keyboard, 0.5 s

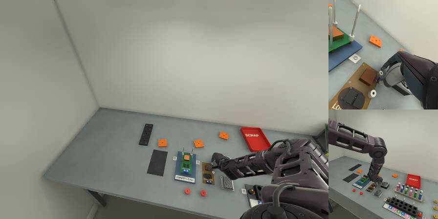R 270 741 384, -8 99 9, 18 -7 98, 12, tips 13 22 105, 13 57 106, 5 37 62, -8 34 55, -18 33 50. Base. Camera 758, 0 66 75, 100 0 0

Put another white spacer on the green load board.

> f1 x8 thumb 0 5 0 index 1 -6 0
